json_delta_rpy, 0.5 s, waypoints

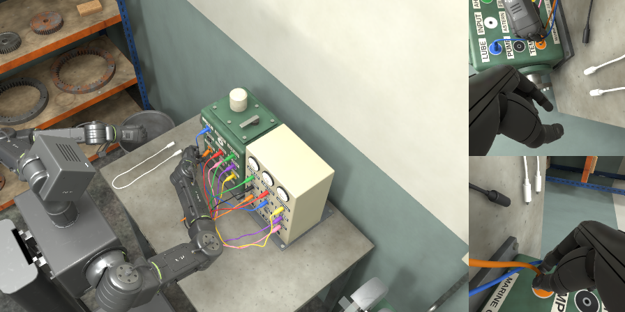R 559 194 79, 81 2 -59, -2 100 0, 0, tips 11 29 106, 14 43 106, 5 37 56, -8 35 51, -18 34 46. L 415 373 146, 55 49 -67, -67 75 0, 9, tips 12 -24 104, 13 -55 105, 5 -36 62, -8 -34 56, -18 -33 50. Base. Camera 72 -688 1464, 34 47 -81, 80 -60 -1

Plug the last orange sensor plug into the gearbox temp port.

{"right": {"position": {"x": 8.0, "y": 10.0, "z": 2.6}, "rotation": {"roll": 0.1, "pitch": 0.0, "yaw": 0.0}, "thumb": {"thumb_x": 2.9, "thumb_y": 12.6, "thumb_z": -3.8}, "index": {"index_x": 2.0, "index_y": -8.3, "index_z": -3.1}, "middle": {"middle_x": 0.0, "middle_y": 0.0, "middle_z": 0.2}, "ring": {"ring_x": -0.1, "ring_y": 0.0, "ring_z": 0.2}, "little": {"little_x": 0.4, "little_y": 0.0, "little_z": 0.0}}, "left": {"position": {"x": 0.1, "y": 0.1, "z": -0.1}, "thumb": {"thumb_x": 0.0, "thumb_y": 0.1, "thumb_z": 0.0}, "index": {"index_x": -0.3, "index_y": 0.1, "index_z": 0.0}, "middle": {"middle_x": -0.3, "middle_y": -0.2, "middle_z": -0.7}, "ring": {"ring_x": 0.0, "ring_y": 0.0, "ring_z": 0.1}, "little": {"little_x": 0.1, "little_y": 0.0, "little_z": 0.1}}, "base": {"forward": 0.2, "left": 0.0, "turn_left": 0.0}}
